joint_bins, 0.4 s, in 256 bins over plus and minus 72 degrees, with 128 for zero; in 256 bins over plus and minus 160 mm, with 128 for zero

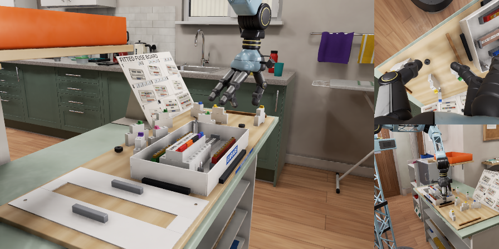R joints 18 89 -49 113 -71 -53 15, 309 -459 131, 3 0 -100, 89 46 3, 69, tips 0 -47 176, 30 124 157, 0 45 178, -30 125 157. Torso joints 963. Camera 584 564 352, -7 -96 -29, -100 7 2

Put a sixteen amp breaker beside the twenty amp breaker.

141 135 118 117 120 120 99 116 128 128 128 128 128 128 128 128 128 128 128 128 125
